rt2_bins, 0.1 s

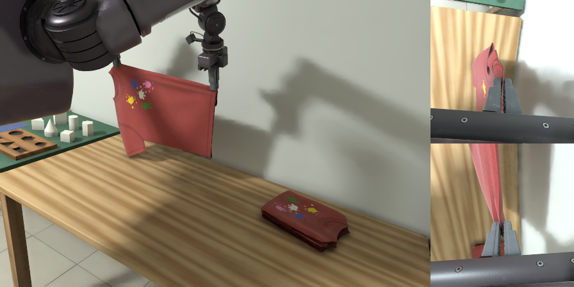R 610 -197 374, 30 0 -95, 95 -1 30, 5. L 611 248 374, 30 0 -95, 95 0 30, 4. Base. Camera -310 -693 581, 83 42 -37, 49 -86 12

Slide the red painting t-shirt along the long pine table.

0 120 128 121 129 127 128 239 120 128 121 128 126 128 255 128 128 128
